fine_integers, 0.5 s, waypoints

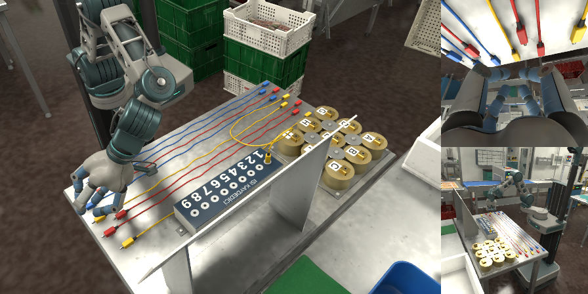R 454 -355 67, -21 -56 -80, 47 -78 43, 31, tips 0 -25 158, 25 0 158, 0 25 158, -25 0 158. Base. Camera 1009 -427 717, -53 46 -71, 66 75 -1
45385,-35475,6723,25015,5484,-4579,3119,0,-2490,15752,2543,0,15768,0,2529,15762,-2543,0,15771,0,0,0

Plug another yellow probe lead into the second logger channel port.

45872,-34786,2512,24978,5383,-4675,3090,0,-2526,15825,2596,0,15755,0,2480,15744,-2501,0,15704,3,0,-2
